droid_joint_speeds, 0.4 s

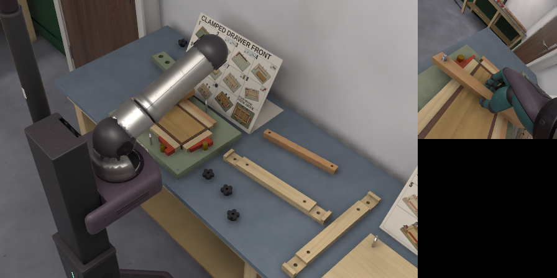R joints 4 68 42 94 -4 20 -80, 445 317 69, -1 0 -100, -11 99 0, 21, tips 16 28 125, 21 64 126, 4 63 125, -12 61 122, -28 59 109. Torso joints 830. Base. Camera -438 -948 1440, 47 53 -71, 75 -66 0

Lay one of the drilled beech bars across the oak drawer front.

[0.00, 0.00, 0.00, 0.00, 0.00, 0.00, 0.00, 0.49, 0.000, -0.041, 0.000, 0.000, 0.039, 0.000, 0.000, 0.039, 0.001, 0.000, 0.043, 0.000, -0.004, 0.049, 0.000, 0.000, 0.000, 0.000, 0.000]
